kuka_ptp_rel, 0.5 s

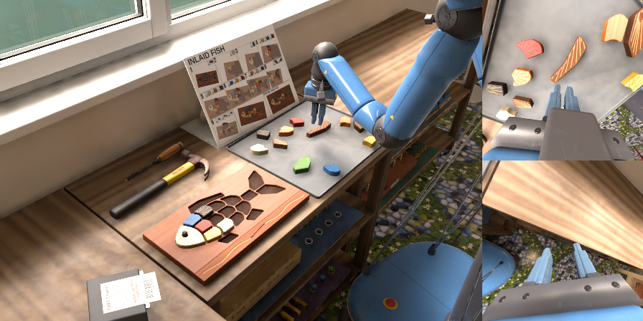R joints 12 -3 140 0 -108 120, 442 -292 200, 47 -10 -87, 64 -65 42, 42. L joints -5 11 103 0 -114 -50, 491 176 76, 0 0 -100, -82 -57 0, 11. Torso joints 609. Base. Camera -441 1143 876, 66 -47 -59, -58 -82 1

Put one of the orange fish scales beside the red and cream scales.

R: PTP_REL {A1 -0.04, A2 -0.02, A3 0.06, A4 -0.03, A5 -0.02, A6 0.02}
L: PTP_REL {A1 0.02, A2 0.09, A3 -0.11, A4 0.78, A5 0.23, A6 2.26}
L: GRIP(40.0)
